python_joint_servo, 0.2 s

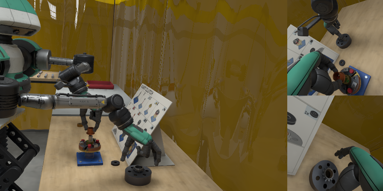R joints 82 57 -85 91 56 -57 49, 606 -288 933, 1 0 -100, 100 -9 1, 96, tips 15 -11 123, 24 105 124, 6 105 125, -10 40 66, -21 39 60. L joints 94 5 -92 101 53 -81 79, 419 -159 994, 1 2 -100, -94 33 0, 10, tips 15 -29 124, 16 -63 125, 7 -45 62, -10 -43 56, -22 -42 51. Torso joints 283. Base. Camera 532 -1151 1337, 8 98 -20, 99 -6 9
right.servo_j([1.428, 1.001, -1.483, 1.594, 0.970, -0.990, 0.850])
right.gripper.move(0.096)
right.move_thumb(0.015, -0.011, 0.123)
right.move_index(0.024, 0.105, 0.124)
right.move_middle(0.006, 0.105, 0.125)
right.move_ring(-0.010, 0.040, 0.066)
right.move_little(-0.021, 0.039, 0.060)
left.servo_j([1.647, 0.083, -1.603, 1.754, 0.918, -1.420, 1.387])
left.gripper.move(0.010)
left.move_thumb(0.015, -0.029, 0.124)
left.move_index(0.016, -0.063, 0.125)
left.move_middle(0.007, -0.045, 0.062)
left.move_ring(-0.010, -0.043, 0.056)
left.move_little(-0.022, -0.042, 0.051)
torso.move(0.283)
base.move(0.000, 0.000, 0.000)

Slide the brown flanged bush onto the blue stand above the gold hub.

right.move_thumb(0.015, -0.012, 0.123)
right.move_middle(0.007, 0.105, 0.125)
right.move_ring(-0.010, 0.041, 0.066)
left.servo_j([1.639, 0.084, -1.611, 1.756, 0.908, -1.414, 1.391])
left.gripper.move(0.000)
left.move_thumb(0.017, -0.041, 0.120)
left.move_index(0.017, -0.050, 0.121)
left.move_little(-0.022, -0.042, 0.050)
